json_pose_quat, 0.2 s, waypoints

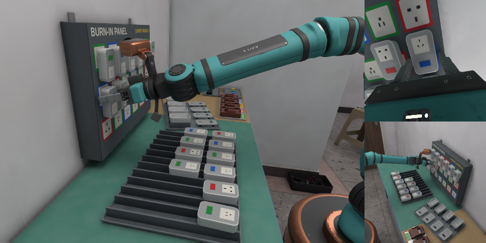R 966 -252 237, 88 -40 -26, 41 91 0, 69. Camera 926 428 437, -24 -89 -39, -97 25 4
{"arm": {"position": [0.966, -0.252, 0.237], "rotation": [0.595, 0.169, 0.775, -0.127], "gripper": 0.069}}

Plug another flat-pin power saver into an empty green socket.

{"arm": {"position": [0.964, -0.251, 0.238], "rotation": [0.596, 0.170, 0.774, -0.128]}}
